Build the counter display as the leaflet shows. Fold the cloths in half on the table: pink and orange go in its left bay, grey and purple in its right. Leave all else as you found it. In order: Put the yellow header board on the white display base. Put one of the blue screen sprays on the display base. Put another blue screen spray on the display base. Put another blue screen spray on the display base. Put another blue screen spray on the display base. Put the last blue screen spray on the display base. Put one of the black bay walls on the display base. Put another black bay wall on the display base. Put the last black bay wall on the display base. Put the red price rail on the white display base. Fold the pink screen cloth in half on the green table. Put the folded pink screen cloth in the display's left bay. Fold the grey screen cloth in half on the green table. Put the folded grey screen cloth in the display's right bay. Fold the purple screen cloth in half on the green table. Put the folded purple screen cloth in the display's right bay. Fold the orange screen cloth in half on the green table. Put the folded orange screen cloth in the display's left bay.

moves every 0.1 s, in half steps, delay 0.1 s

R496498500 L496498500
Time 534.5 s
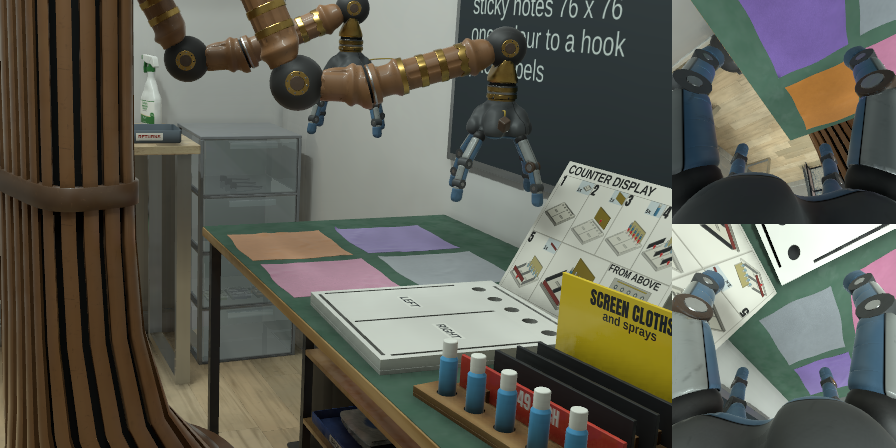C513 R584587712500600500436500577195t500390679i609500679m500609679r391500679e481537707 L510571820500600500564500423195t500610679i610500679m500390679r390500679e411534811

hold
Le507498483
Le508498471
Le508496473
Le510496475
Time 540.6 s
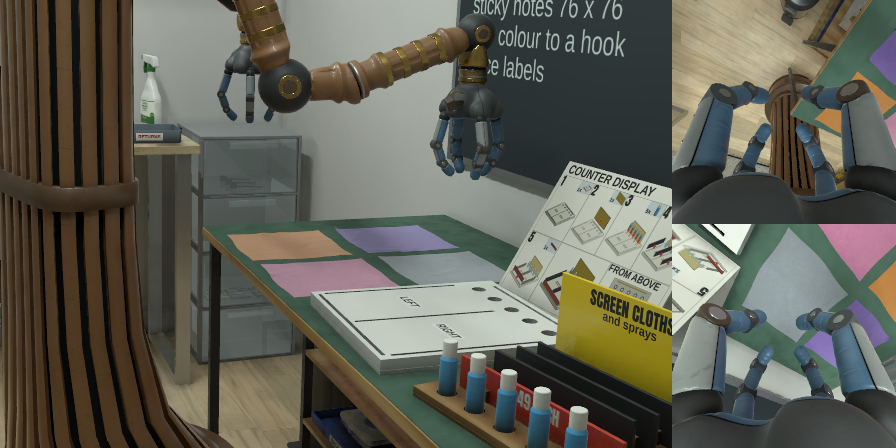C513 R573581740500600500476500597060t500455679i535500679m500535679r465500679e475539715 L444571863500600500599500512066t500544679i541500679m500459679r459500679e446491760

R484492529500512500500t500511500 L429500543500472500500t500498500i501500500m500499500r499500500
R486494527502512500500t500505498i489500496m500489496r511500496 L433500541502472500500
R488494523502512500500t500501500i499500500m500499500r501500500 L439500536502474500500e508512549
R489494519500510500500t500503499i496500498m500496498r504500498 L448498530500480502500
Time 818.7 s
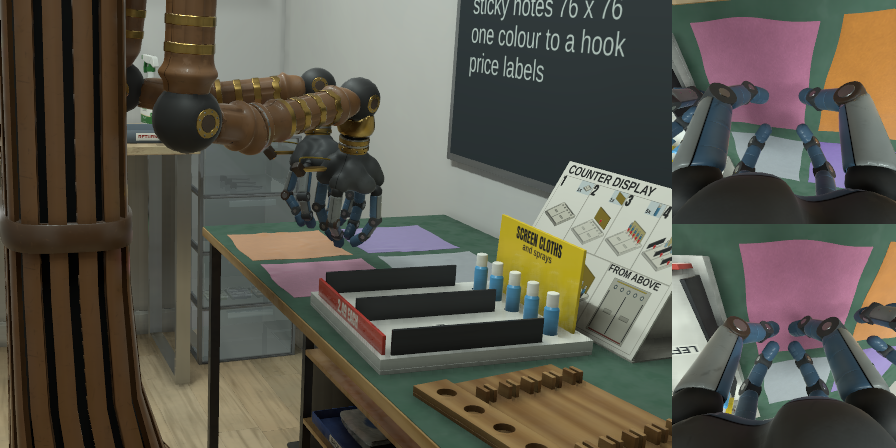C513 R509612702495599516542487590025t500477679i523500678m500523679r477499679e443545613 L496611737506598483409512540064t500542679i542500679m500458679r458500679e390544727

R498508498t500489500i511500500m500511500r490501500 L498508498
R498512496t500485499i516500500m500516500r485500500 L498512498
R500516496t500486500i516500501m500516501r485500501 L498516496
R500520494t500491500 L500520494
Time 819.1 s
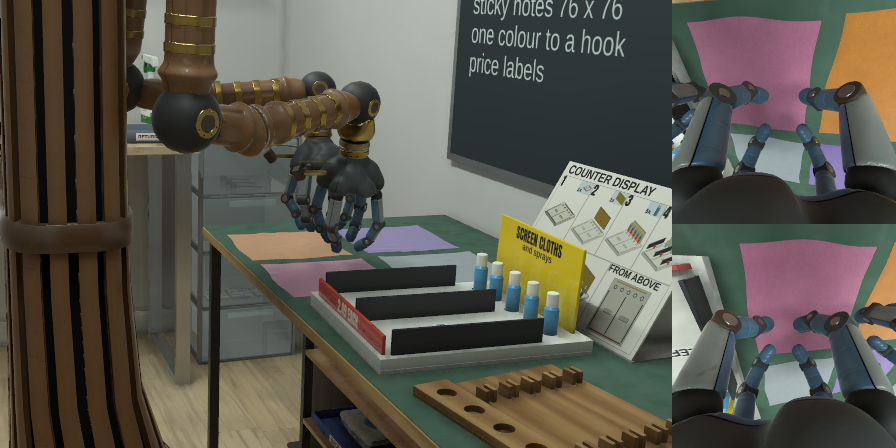C513 R509614701495599516542487590050t500464679i535500678m500534678r466500678e443545612 L496614736506598483409512540064t500542679i542500679m500458679r458500679e390544727

R501524492r495500500 L500524494
R503530492m500502500 L500530494
R502534494 L502534494
R500534494500500500500r499500500 L500534494
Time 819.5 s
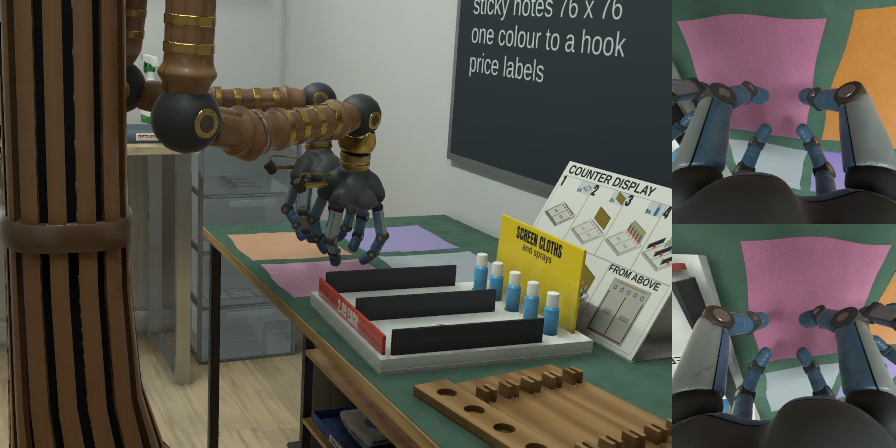C513 R510620700494599516542488590064t500458679i542500679m500542679r458500679e443545612 L496620735506598483409512540064t500542679i542500679m500458679r458500679e390544727

R500534494 L500534496
R500530494 L500530498
R498526496 L498526498
R498522498 L498522498
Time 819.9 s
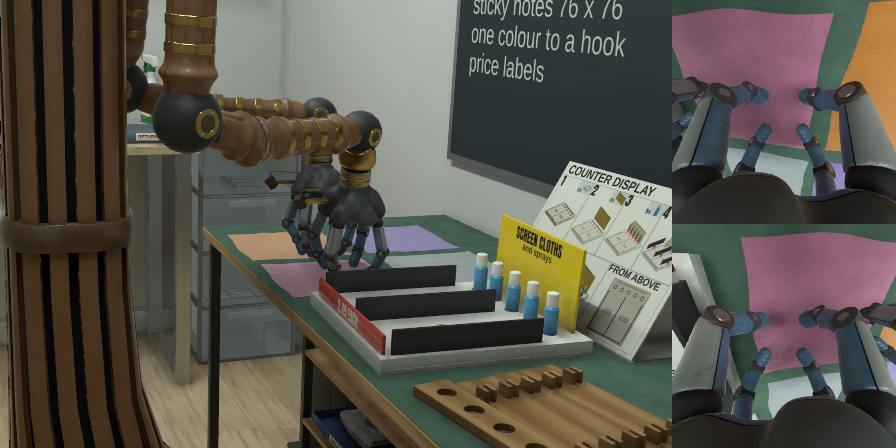C513 R510628699494599516542488590064t500458679i543500679m500542679r458500679e443545612 L497628735506598483409512540064t500542679i542500679m500458679r458500679e391544727

R498518498 L498518500
R500512500 L498512500
R498508500 L500508498
R498504500
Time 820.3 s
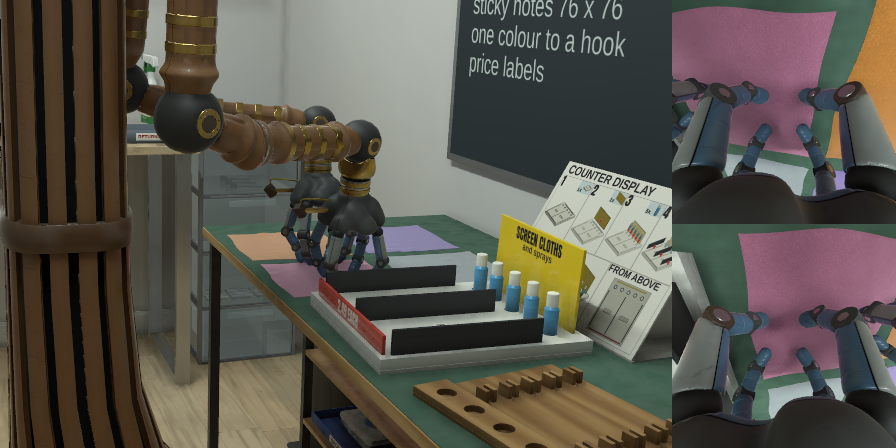C513 R510632699494599516542488590064t500458679i543500679m500542679r458500679e444545613 L497632735506598483409512540064t500542679i542500679m500458679r458500679e392544727

R498500498
L498498500
hold
hold
hold
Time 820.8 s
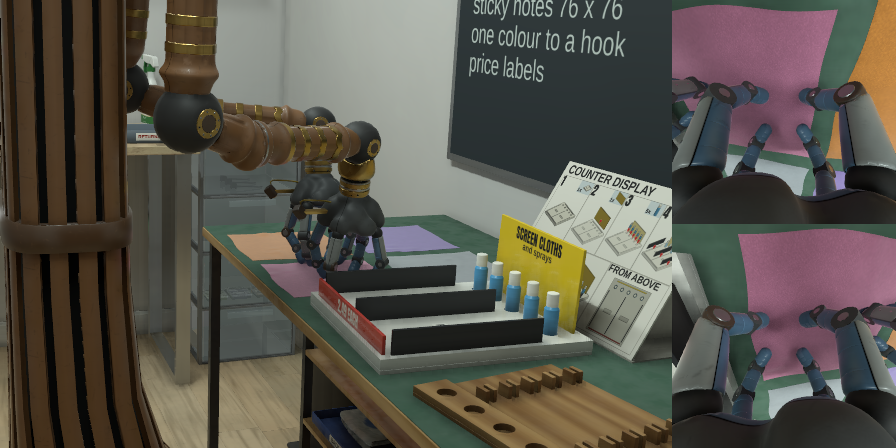C513 R510632699494599516542488590064t500458679i543500679m500542679r458500679e444545613 L497632735506598483409512540064t500542679i542500679m500458679r458500679e392544727

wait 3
R498502500 L500500500
R498504500 L500502500
R500504498 L498504500
R500506498 L498506498
hold
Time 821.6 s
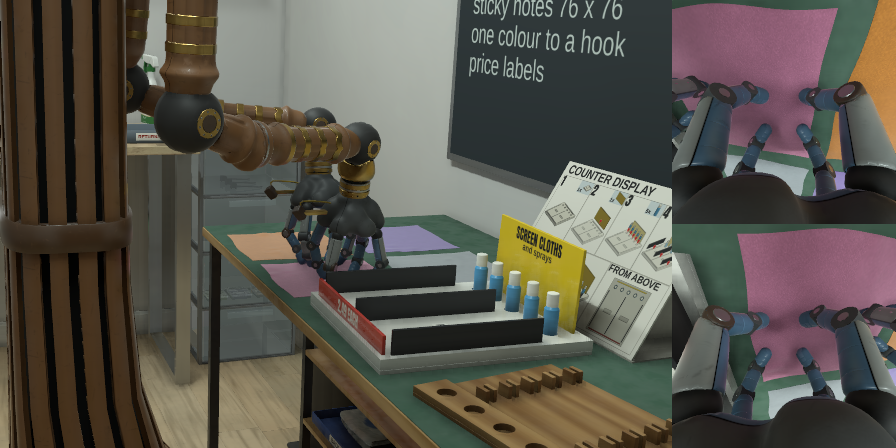C513 R510632699494599516542488590064t500458679i543500679m500542679r458500679e444545613 L497632735506598483409512540064t500542679i542500679m500458679r458500679e392544727

hold
R500504498t500504500i494500499m500494499r505500500 L498502500t500496500i495500500m500505500r505500500
R500502496 L498502502
R500502494i494500500m500495500 L496502504t500496500i495500500m500505500
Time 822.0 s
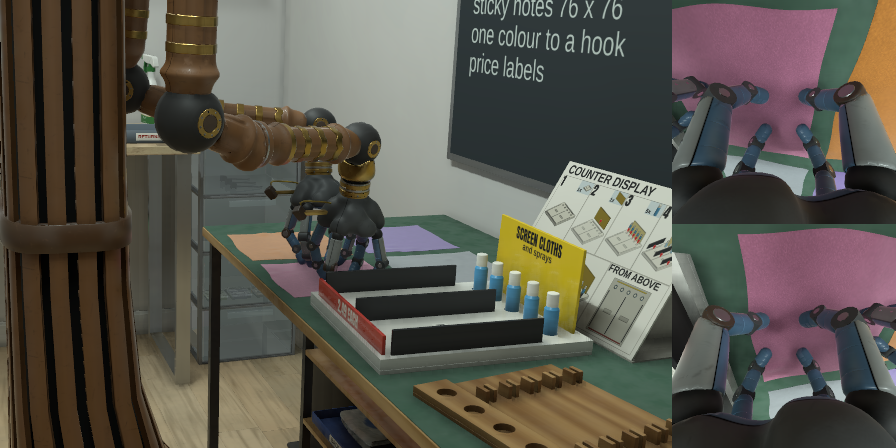C513 R510633699494599516542488590062t500459678i542500679m500542679r459500679e444545613 L497632735506599484409512540062t500541679i542500679m500459679r458500679e392545727

R498502494t500504500i495500500m500496500r505500500 Lt500496500i495500500m500505500r504500500
R498502494i495500500m500496500r504500500 L496502502i495500500m500505500r504501500
R500502494t500503501i495500500m500495500r504500500 L496502504t500496500i495500500m500505500r504501500
R502502494t500503501i495500500m500495500r505499500 Lt500497501i495500500m500505500r504501501
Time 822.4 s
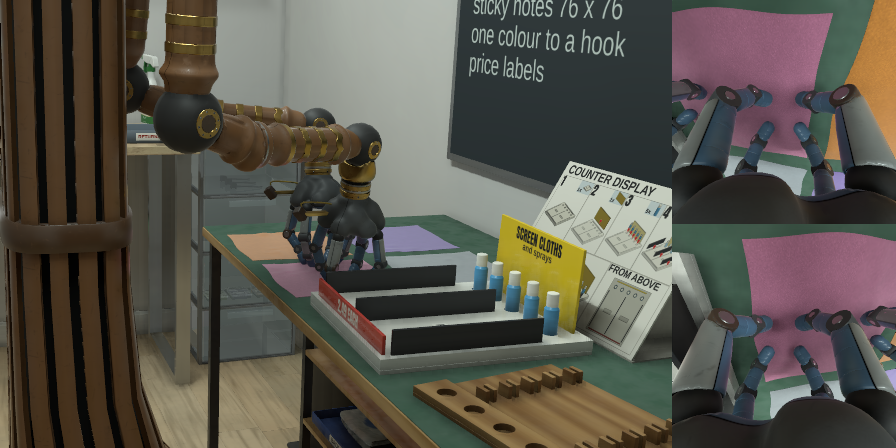C513 R510633698494599516542488590050t500465678i534500679m500535679r465501679e444545612 L497633736506598484409512540050t500535678i535500679m500465679r464499679e392545727

R502502494t500503501i495500500m500495500 L498502504t500497501i495500500m500505500r504500501
Rt500504500i495500500m500495500r505500500 L498502504t500496501i495500500m500505500r504500500
R500502494t500504500i495500500m500495500r505500500 L496502502t500496500i495500500m500505500r505501500
R500504494t500504500i495500500m500495500r505500500 L496502502t500495500i495500500m500505500r505501500
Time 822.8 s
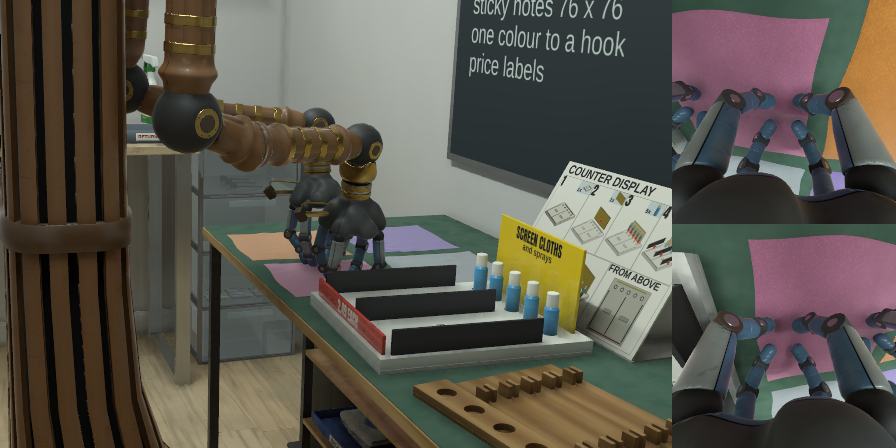C513 R511633697494599516542488590040t500470679i529500679m500529679r470500679e444545612 L496633737506598484409512540039t500530679i529500679m500471679r469499679e392544727

R500502494t500504501i495500500m500495500r505500500 L498502502t500495500i494500500m500506500r505501500
R500502494t500503501i495500500m500495500r505500500 L498502502t500496500i494500500m500506500r505501500
R502502494t500504501i494500500m500495500r505500500 L498502502t500496500i494500500m500506500r505500500
Rt500504500i494500500m500495500r505500500 L496502502t500496500i494500499m500506499r505500500
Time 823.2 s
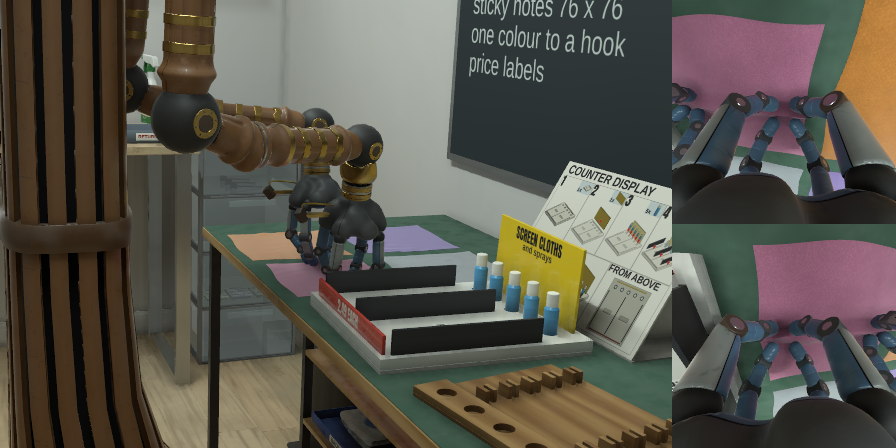C513 R511633696494599516542488590028t500476679i523500679m500524679r476500679e443545612 L496633738506598484409512540027t500524679i523500679m500477679r475500679e392544727

R500504496t500504500i494500500m500495500r505500500 L496502504t500496500i494500499m500506499r505500500
R500504494t500505500i494500500m500494500r505500500 Lt500496501i494500500m500506500r505501500
R500502494i494500500m500494500r505499500 L498502502t500496500i495500500m500505500r505501500
R500502494t500504500i493500499m500494499r505499500 L498502502t500496500i495500500m500505500r505501500
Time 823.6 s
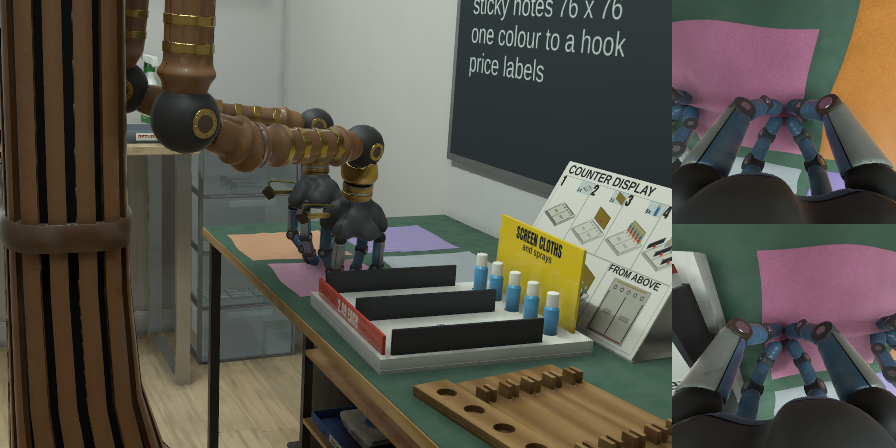C513 R511633696494599516542488590016t500482678i516500680m500518679r482501679e443545612 L496633739506598484409512540015t500518678i516500679m500484679r481499679e392544727

Rt500504500i493500499m500494499r505499500 L498502502t500496500i494500500m500506500r505500500
R498502496t500504500i493500499m500494499r505499500 Lt500496500i494500499m500506499r505500500
Rt500504500i492501500m500494499r505499500 Lt500496501i492500499m500508499r505501500
Rt500505500i491501500m500492499r506499500 Lt500495500i490499500m501510500r506501500
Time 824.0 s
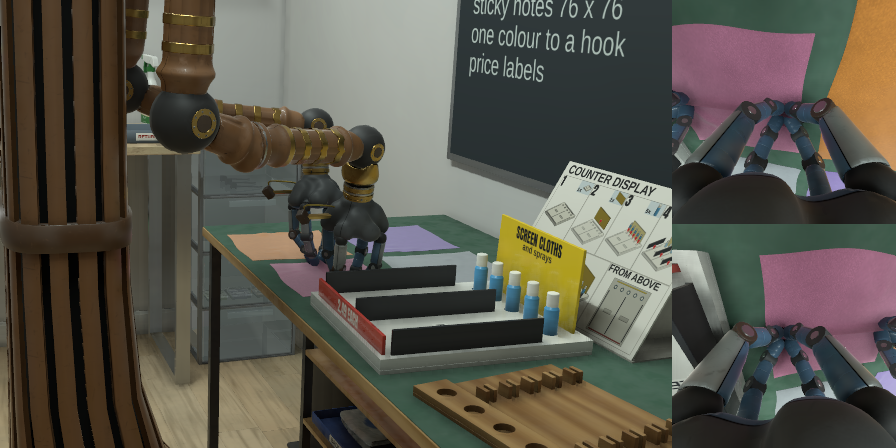C513 R512633695494599516542488590008t500486679i512499681m500514680r487501679e443545612 L495633739506598484409512540007t500514679i513501681m499487681r486499679e392544727

Rt500506500i490500498m501490500r502499499 Lt500494499i489499499m501509499r502501499
Rt500507499i494500496m501489499 Lt500494497i486499494m501513494r509501496
Rt500506497i488501495m501486495r509499496 Lt500485492i474499486m502527486r521501488
Rt500514491i475502487m501476486r523498488 Lt500479487i463498477m502538477r531501480
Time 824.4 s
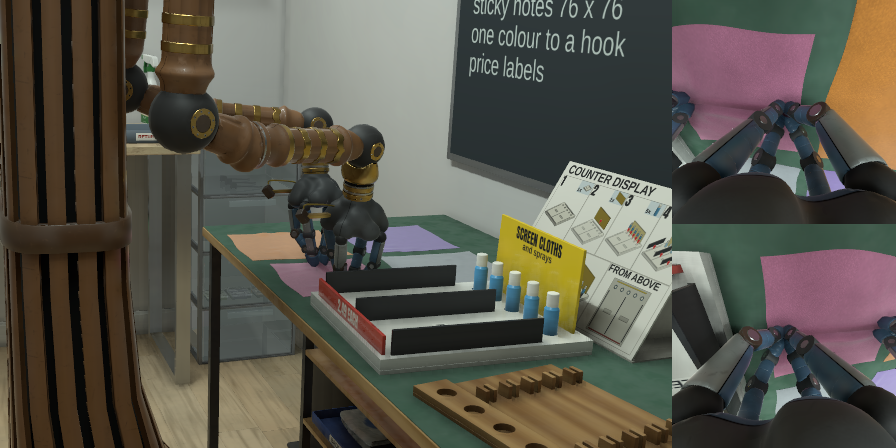C513 R512633695495599516542488590003t500489681i510498684m499511684r486502681e443545612 L496633739506598484409512540004t500512680i512502684m498489684r487499681e392544727

Rt500521486i462502478m500466477r533498480 Lt500477485i460498474m502541474r534502477
Rt500524484i459502474m501463474r535498476
hold
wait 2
L496504502
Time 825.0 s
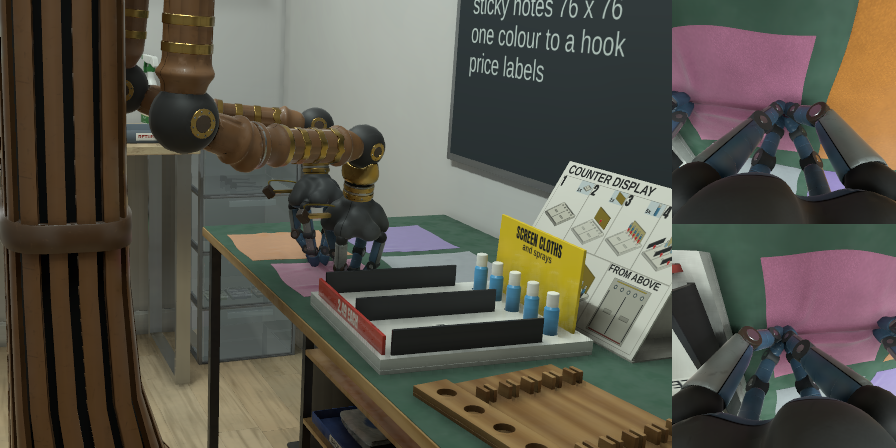C513 R512633695494598516542487590001t500489680i509498683m500509683r489501681e443545612 L496633739506598483409513540002t500511680i511502684m498490684r488498680e392544727

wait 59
R498502498 L496500502
R498498498 L496496502
R496492498 L496490502
R496484498 L496482502
R496478498t500523485 L498476500
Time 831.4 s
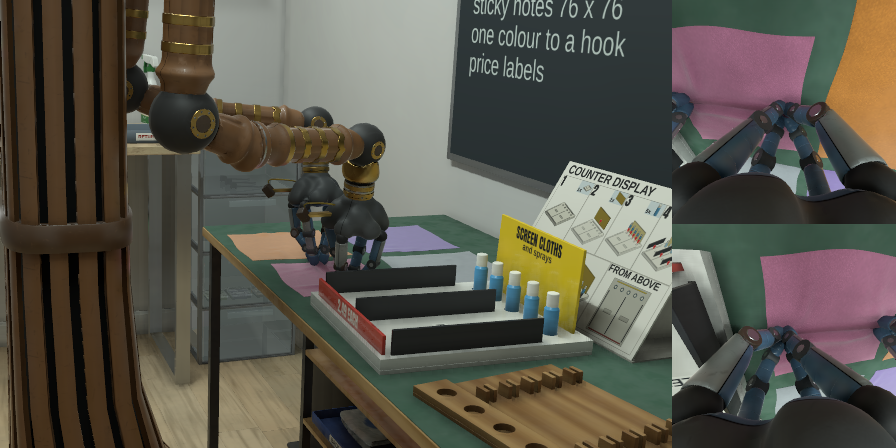C513 R512631695494598516542487590000t500489680i509498683m500509683r489502681e442545611 L495631739506598483409512540002t500511680i510503684m498490684r488498680e391544727

R498472498 L498472500
R498470498 L498468500
R500470498 L498468500
R500480498 L498480500
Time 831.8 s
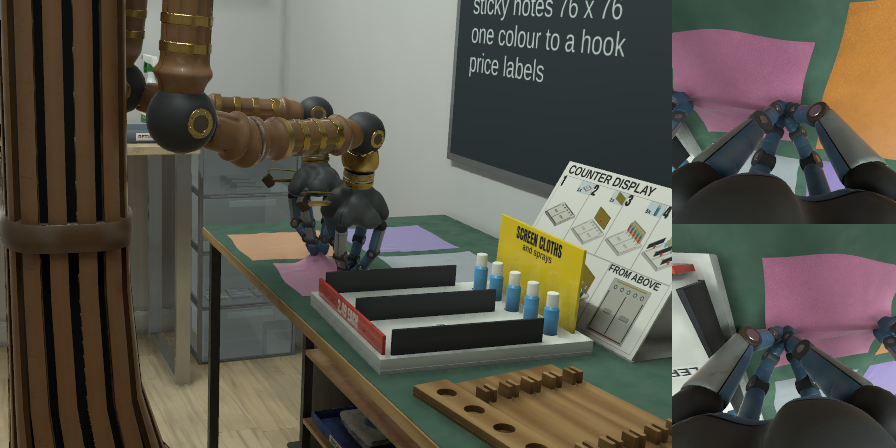C513 R512626695494598516542487590000t500489680i509498683m500509683r489502681e441545611 L495626739506598483409513540002t500511680i510503684m498490684r488498680e390544727

hold
hold
hold
hold
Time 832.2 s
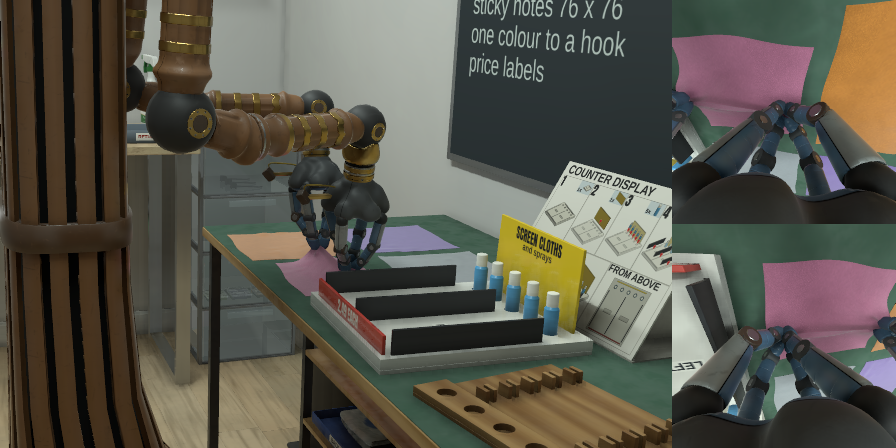C513 R512624695494598516542487590000t500489680i509498683m500509683r489502681e441545611 L495623739506598483409512540001t500511680i510503684m498490684r488498680e390544727

hold
hold
hold
hold
hold
hold
hold
hold
hold
hold
hold
hold
hold
hold
hold
hold
hold
hold
hold
hold
hold
hold
hold
Lr533502477
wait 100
R498492498 L496492500
R496484496 L496484498
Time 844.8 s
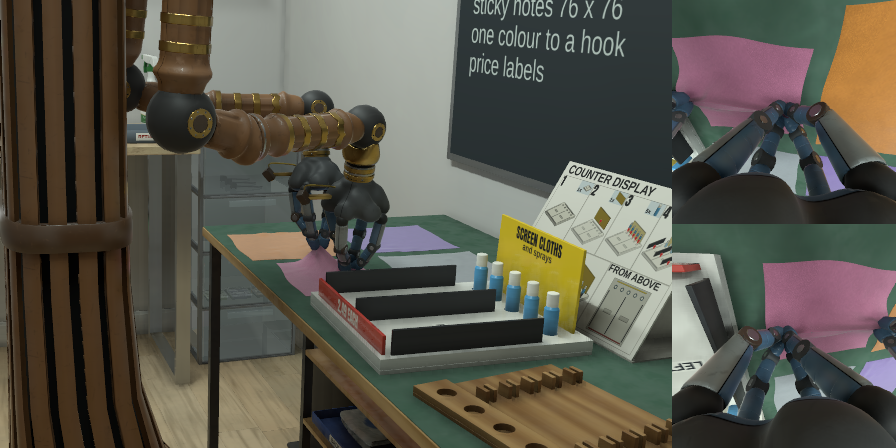C513 R512624695494598516542488590000t500489680i509498683m500509683r489502681e441545611 L495623739506598483409512540001t500511680i511503684m498490684r488498680e390544727

R496476496 L494474498
R494468496 L494468498
R492460495 L494460498
R492454495 L492452497
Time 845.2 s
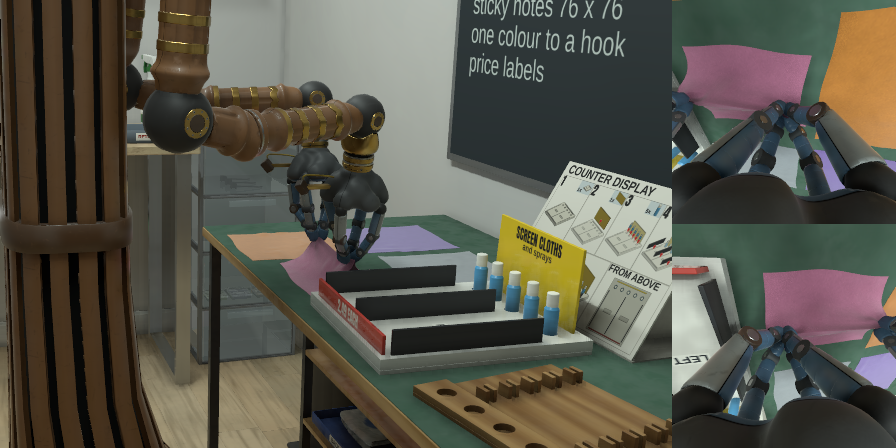C513 R511618694495598517542487590000t500489680i509498683m500509683r489502681e440545610 L494618739506598483409512540001t500511680i511503684m498490684r488498680e389544727

R488454495 L488452495
R483458493 L483456493
R479466490 L479464492
R479474490 L479472492
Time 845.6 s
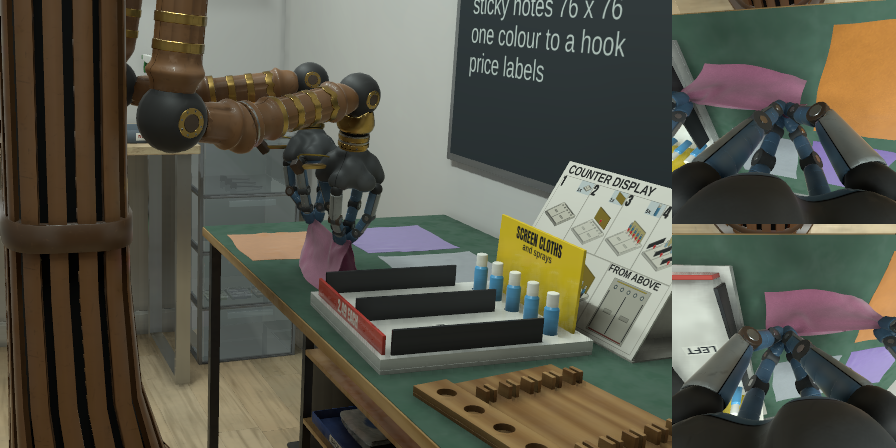C513 R508608693495598517542487590000t500489680i509498683m500509683r489502681e438545609 L492608738507598484409513540001t500511680i511503684m498490684r488498680e386543727

R483480491 L483480493
R488486493 L488486493
R494494496 L492492495
hold
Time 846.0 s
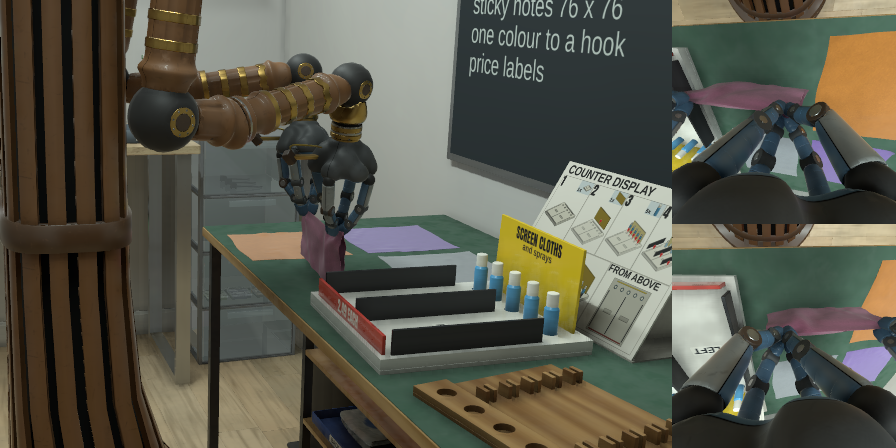C513 R505604692495598516542487590000t500489680i509498683m500509683r489502681e435545607 L488604736506598484409513540001t500511680i511503684m498490684r488498680e383543726

hold
hold
hold
hold
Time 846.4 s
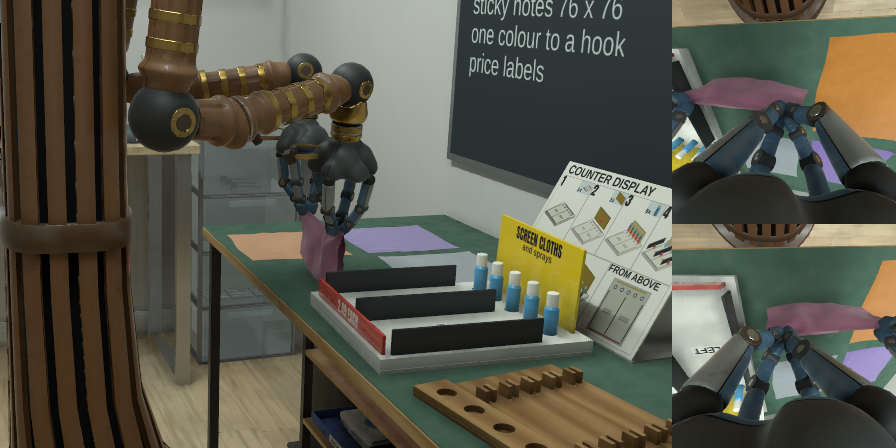C513 R505604692494598516542487590000t500489680i509498683m500509683r489502681e435545607 L488604736506598483409512540001t500511680i511503684m498490684r488498680e382543726

hold
hold
hold
hold
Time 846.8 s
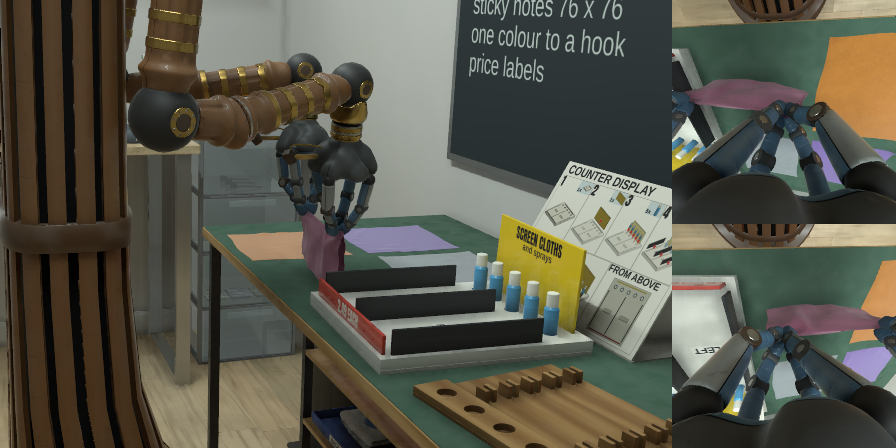C513 R505604692494598516542487590000t500489680i509498683m500509683r489502681e435545607 L488604736506598483409512540001t500511680i511503684m498490684r488498680e382543726

hold
hold
hold
hold
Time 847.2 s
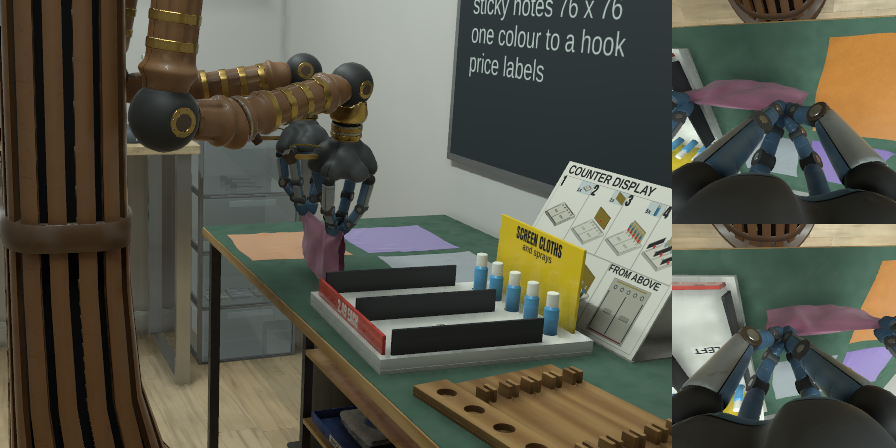C513 R505604692494598516542487590000t500489680i509498683m500509683r489502681e435545607 L488604736506598483409512540001t500511680i511503684m498490684r488498680e382543726

hold
hold
hold
hold
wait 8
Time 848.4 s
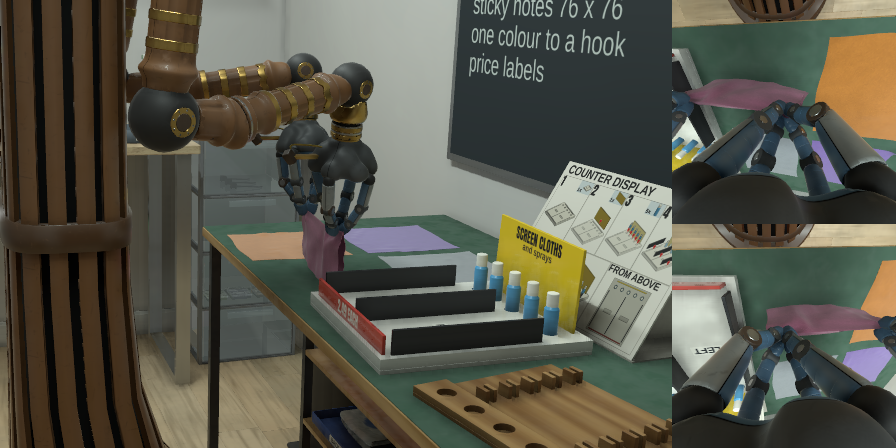C513 R505604692494598516542487590000t500489680i509498683m500509683r489502681e435545607 L488604736506598483409512540001t500511680i511503684m498490684r488498680e382543726

hold
hold
hold
hold
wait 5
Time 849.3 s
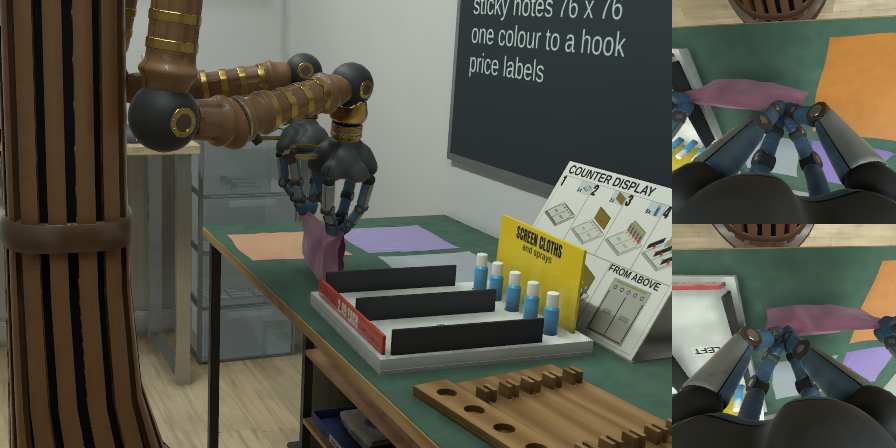C513 R505604692494598516542487590000t500489680i509498683m500509683r489502681e435545607 L488604736506598483409512540001t500511680i511503684m498490684r488498680e382543726

hold
hold
hold
hold
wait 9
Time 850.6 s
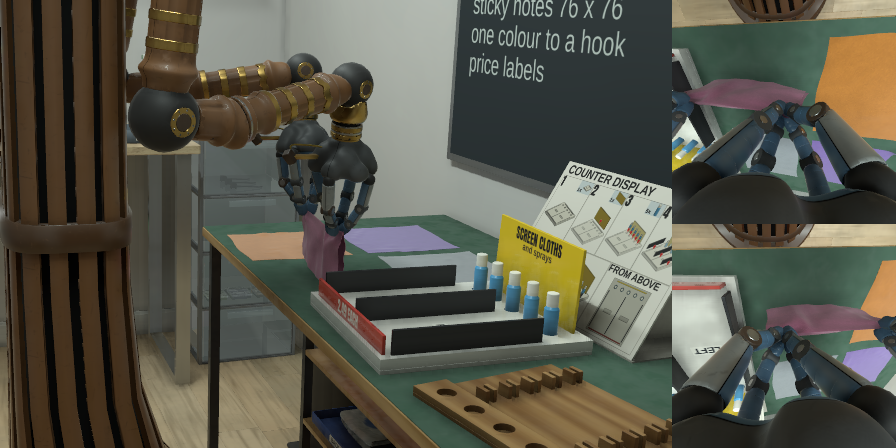C513 R505604692494598516542487590000t500489680i509498683m500509683r489502681e435545607 L488604736506598483409512540001t500511680i511503684m498490684r488498680e382543726

hold
hold
hold
hold
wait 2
